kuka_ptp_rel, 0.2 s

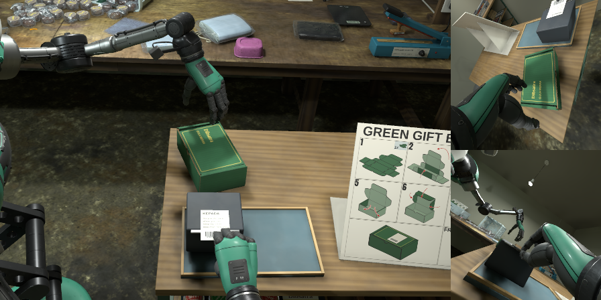R joints 34 42 -10 68 141 -91 -90, 509 -252 909, 11 88 -47, 5 47 88, 0, tips 15 41 124, 16 53 125, 6 44 63, -10 42 57, -22 41 52. L joints 73 34 -44 86 71 -88 -19, 587 140 944, -5 14 -99, -54 83 14, 80, tips 15 1 125, 21 -94 125, 4 -94 125, -13 -95 121, -28 -96 107. Torso joints 203. Base. Camera 288 -811 1639, 28 72 -64, 94 -32 6

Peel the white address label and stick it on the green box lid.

R: PTP_REL {A1 0.38, A2 2.97, A3 -3.60, A4 1.04, A5 3.99, A6 1.73, A7 -1.28}
L: PTP_REL {A1 0.04, A2 0.06, A3 0.05, A4 0.17, A5 0.03, A6 -0.08, A7 0.10}
L: GRIP(79.8)
